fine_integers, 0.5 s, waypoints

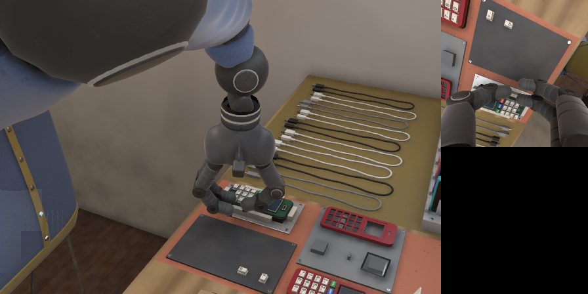R 489 186 37, -2 6 -100, -97 -26 0, 8, tips 0 -16 159, 15 15 160, -15 14 160. Camera 709 -463 573, -31 80 -52, 93 37 1
48910,18580,3701,-24613,18845,819,838,0,-1620,15875,1517,1517,16046,-1517,1419,16012

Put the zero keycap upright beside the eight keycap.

52188,10270,3226,-30442,7449,148,832,0,-1588,15854,1517,1484,16027,-1517,1438,16030
